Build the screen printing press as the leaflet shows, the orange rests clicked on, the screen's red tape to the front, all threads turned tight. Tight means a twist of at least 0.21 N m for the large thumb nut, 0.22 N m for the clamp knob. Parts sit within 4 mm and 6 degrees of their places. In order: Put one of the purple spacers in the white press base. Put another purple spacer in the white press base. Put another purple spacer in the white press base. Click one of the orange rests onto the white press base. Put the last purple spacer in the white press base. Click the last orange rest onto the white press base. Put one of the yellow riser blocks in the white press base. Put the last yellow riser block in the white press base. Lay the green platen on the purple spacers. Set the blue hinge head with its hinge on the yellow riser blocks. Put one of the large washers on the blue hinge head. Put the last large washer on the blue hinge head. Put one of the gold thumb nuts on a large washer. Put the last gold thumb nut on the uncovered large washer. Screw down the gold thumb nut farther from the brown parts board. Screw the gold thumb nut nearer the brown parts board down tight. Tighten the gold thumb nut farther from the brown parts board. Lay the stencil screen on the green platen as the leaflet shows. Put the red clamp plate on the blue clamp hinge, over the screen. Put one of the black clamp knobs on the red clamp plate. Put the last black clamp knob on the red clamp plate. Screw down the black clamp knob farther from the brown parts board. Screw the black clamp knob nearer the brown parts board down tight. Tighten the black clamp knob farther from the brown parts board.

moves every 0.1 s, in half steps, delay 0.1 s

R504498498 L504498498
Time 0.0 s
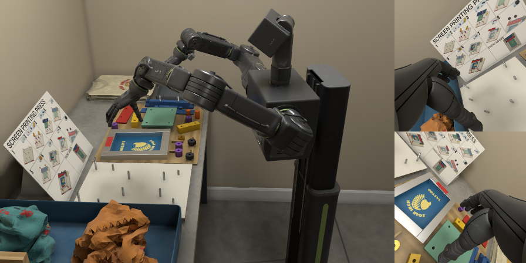C529 R470678675500600500401500489080t513490603i518589604m503590605r489590602l476588586e553665711 L439670577500600500599500511081t513510603i518411604m503410605r489410602l476412586e505617516

L508498479
L517498447
L527498413
L536498388e541496403
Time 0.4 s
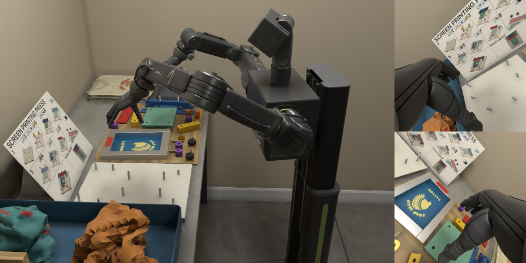C529 R470678675500600500401500489080t513490603i518589604m503590605r489590602l476588586e553665711 L441670571500600500599500511081t513510603i518411604m503410605r489410602l476412586e507617509

L539500375e550500395
R501498498 L541500372e558506394
L541500372e562514395
L541500372e567520398
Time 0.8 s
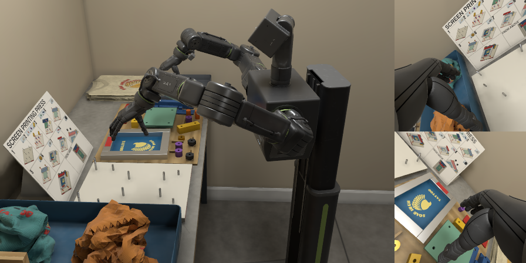C529 R470678675500600500401500489080t513490603i518589604m503590605r489590602l476588586e553665711 L448670549500600500599500511081t513510603i518411604m503410605r489410602l476412586e517618490

L540500369e574526402
L540500369
L540498369
L540498369
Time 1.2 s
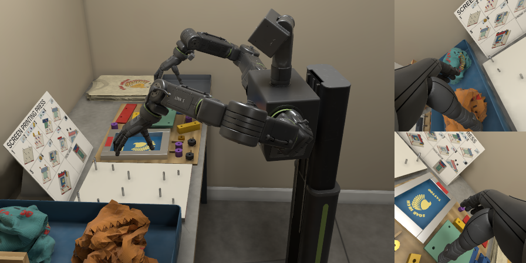C529 R470678675500600500401500489080t513490603i518589604m503590605r489590602l476588586e553665711 L453670529500600500599500511081t513510603i518411604m503410605r489410602l476412586e526621477

L539500375e580548430
L537500382e577546442
L533500400
L527500420
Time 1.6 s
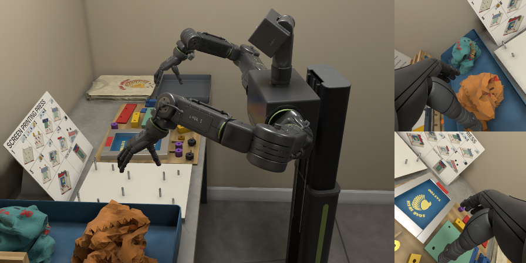C529 R470677675500600500401500489080t513490603i518589604m503590605r489590602l476588586e553665711 L460670506500600500599500511081t513510603i518411604m503410605r489410602l476412586e544632462

L517500447
hold
L505498489
hold
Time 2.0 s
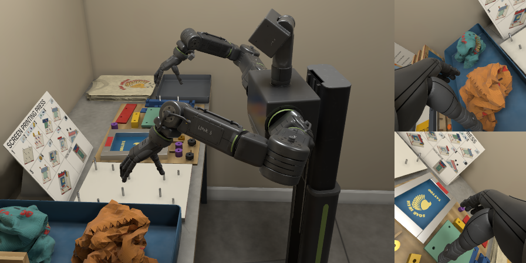C529 R470677675500600500401500489080t513490603i518589604m503590605r489590602l476588586e553665711 L462670499500600500599500511081t513510603i518411604m503410605r489410602l476412586e548635459

L503498499
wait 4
L504498500
hold
hold
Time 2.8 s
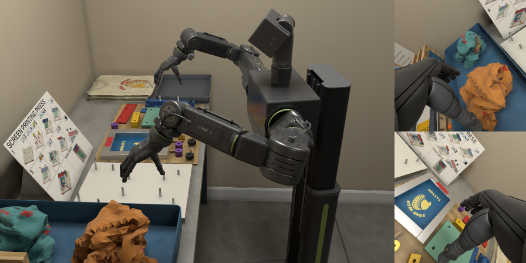C529 R470678675500600500401500489080t513490603i518589604m503590605r489590602l476588586e553665711 L462670499500600500599500511081t513510603i518411604m503410605r489410602l476412586e548635459

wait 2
R503496499 L501496498
R503488499e500488500 L501488498e500488500
R503476499e500476500 L503476499e500474500
R503462499e500462500 L503462499e500460500
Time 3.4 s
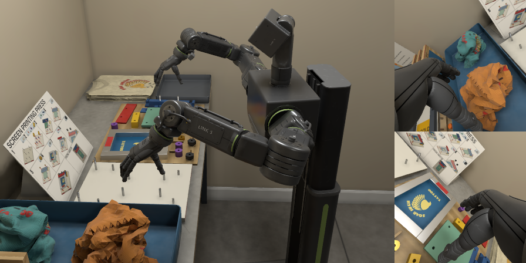C529 R470676675500600500401500489080t513490603i518589604m503590605r489590602l476588586e553663711 L462669499500600500599500511081t513510603i518411604m503410605r489410602l476412586e548634459

R503450499e500452500 L503452499e500452500
R503440499e496446500 L503440499e499446502
R503436499e496444500 L503436499e499444502
R503438499e496444500 L503438499e499444502
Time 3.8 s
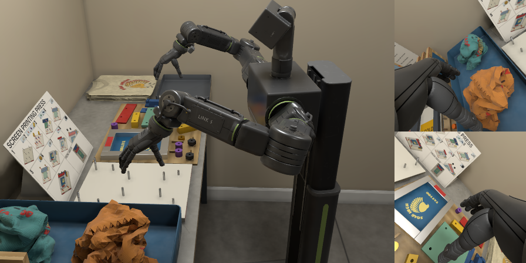C529 R470668675500600500401500489080t513490603i518589604m503590605r489590602l476588586e552654711 L462660499500600500599500511081t513510603i518411604m503410605r489410602l476412586e548625459

R503442499e497446501 L503442499e499446502
R503448499e498450499 L503448499e500450500
R503448499e497450501 L503450499e500450500
R503450499e498450499 L503452499e500452500
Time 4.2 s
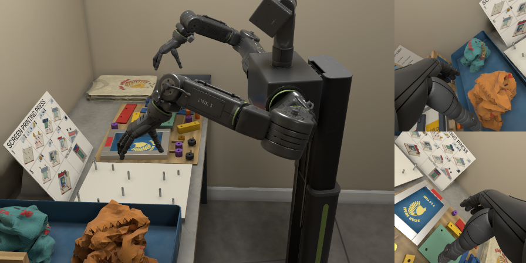C529 R470659675500600500401500489080t513490603i518589604m503590605r489590602l476588586e552647711 L462651499500600500599500511081t513510603i518411604m503410605r489410602l476412586e548618459

R503452499e498452499 L503452499e498452499
R503450499e500450500 L503450499e498450499
R503448499e500446500 L503448499e498446499
R503444499e498442499 L503444499e500444500
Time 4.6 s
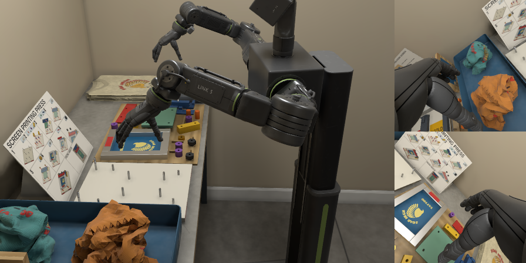C529 R470649675500600500401500489080t513490603i518589604m503590605r489590602l476588586e552636711 L462641499500600500599500511081t513510603i518411604m503410605r489410602l476412586e548607459

R503444499e498444499 L503444499e499444502
R503446499e497446501 L503446499e499446502
R503450499e498450499 L503450499e499450502
R501452498e498452499 L503452499e498454499
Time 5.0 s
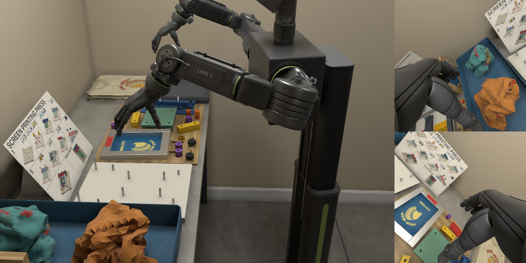C529 R470641675500600500401500489080t513490603i518589604m503590605r489590602l476588586e552629711 L462633499500600500599500511081t513510603i518411604m503410605r489410602l476412586e548600459

R501448498e498450499 L503450499e498450499
R503446499e500446500 L503446499e498446499
R503448499e503444499 L503448499e500444500
R503458499e504448500 L503458499e500448500
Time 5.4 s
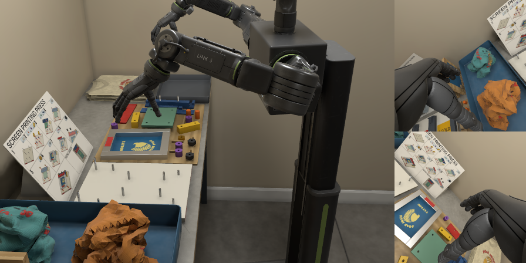C529 R470631675500600500401500489080t513490603i518589604m503590605r489590602l476588586e552618711 L462623499500600500599500511081t513510603i518411604m503410605r489410602l476412586e548589459

R503470499e503462499 L503470499e500462500
Re500480500
R503492499
hold
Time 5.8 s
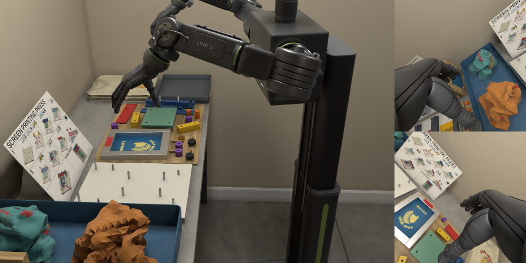C529 R470627675500600500401500489080t513490603i518589604m503590605r489590602l476588586e553613711 L462619499500600500599500511081t513510603i518411604m503410605r489410602l476412586e548584459

hold
L503496499
hold
hold
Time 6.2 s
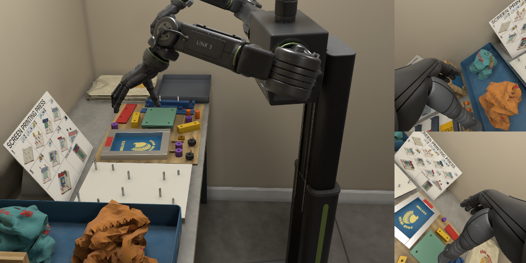C529 R470626675500600500401500489080t513490603i518589604m503590605r489590602l476588586e553614711 L462619499500600500599500511081t513510603i518411604m503410605r489410602l476412586e548584459

B499499503
B497495511
B494489524
B490482537
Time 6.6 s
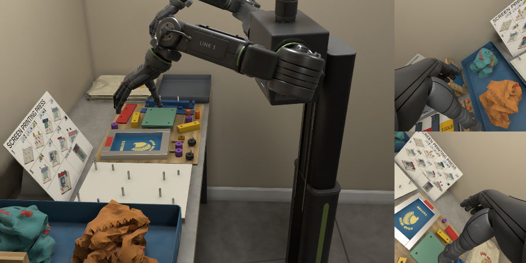C529 R467626672500600500401500486080t513490603i518589604m503590605r489590602l476588586e549614712 L466619497500600500599500515081t513510603i518411604m503410605r489410602l476412586e554584461

B487476549
B484472559
B483468566
B482466571
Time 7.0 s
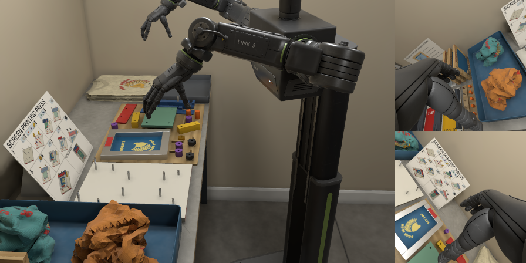C529 R459626665500600500405500469080t513490603i518589604m503590605r489590602l476588586e533614718 L488618492500600500595500532081t513510603i518411604m503410605r489410602l476412586e580584471

B482465573
B481465573
B482466570
B484469565
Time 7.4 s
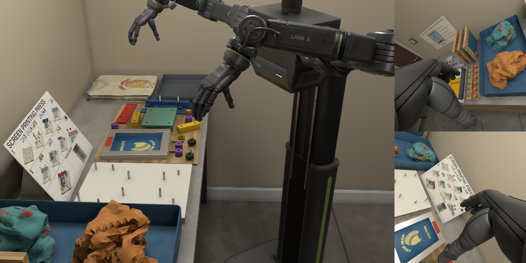C529 R450626654500600500413500451080t513490603i518589604m503590605r489590602l476588586e515613720 L513619490500600500587500549081t513510603i518411604m503410605r489410602l476412586e604584485

B486473557
B487477548
B490483536
B494489523
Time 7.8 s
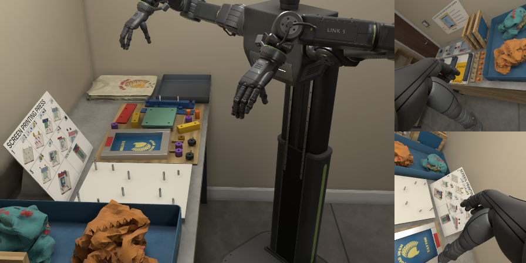C529 R444626644500600500423500436080t513490603i518589604m503590605r489590602l476588586e494613720 L535618494500600500577500564081t513510603i518411604m503410605r489410602l476412586e628584507

B498496510
hold
hold
hold
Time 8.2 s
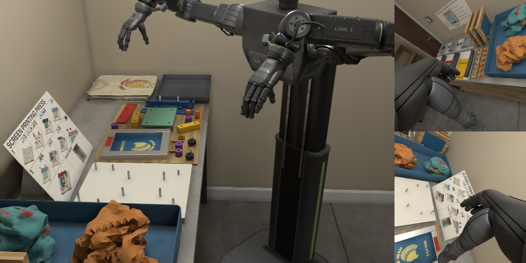C529 R444626642500600500424500435080t513490603i518589604m503590605r489590602l476588586e492613719 L537618493500600500576500565081t513510603i518411604m503410605r489410602l476412586e630584509

hold
hold
hold
hold
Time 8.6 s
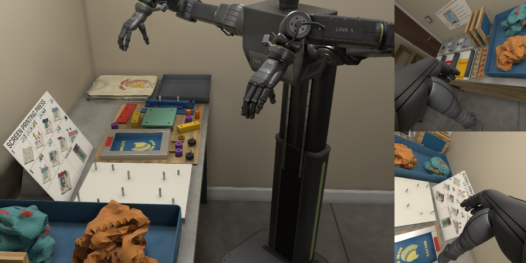C529 R444626643500600500424500435080t513490603i518589604m503590605r489590602l476588586e492614719 L537618494500600500576500565081t513510603i518411604m503410605r489410602l476412586e630584509

hold
hold
hold
hold
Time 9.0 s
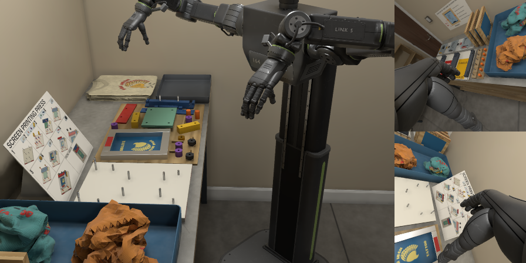C529 R444626642500600500424500435080t513490603i518589604m503590605r489590602l476588586e492613719 L537618493500600500576500565081t513510603i518411604m503410605r489410602l476412586e630584509

hold
hold
Rr500495501l500499500
Ri501500500m501500500r500472498l501485506
